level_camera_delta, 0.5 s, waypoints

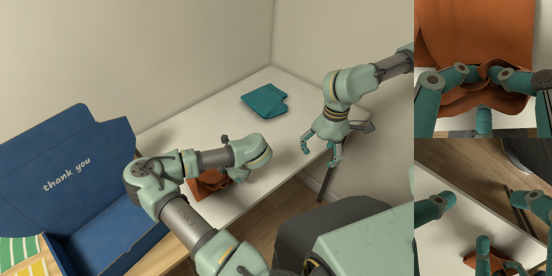R 279 605 502, 0 100 0, -74 0 -68, 68, tips 0 -42 147, 36 21 147, -37 21 147. L -1 706 527, -28 88 38, 51 -21 84, 6, tips 0 15 142, 9 -3 143, -8 -3 142. Base. Camera 785, -8 71 70, 99 11 0

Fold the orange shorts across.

R500501500500500500501t500500500i500500500m500500500 L507523488510500508513t500479487i470515475m529515475 B501500500
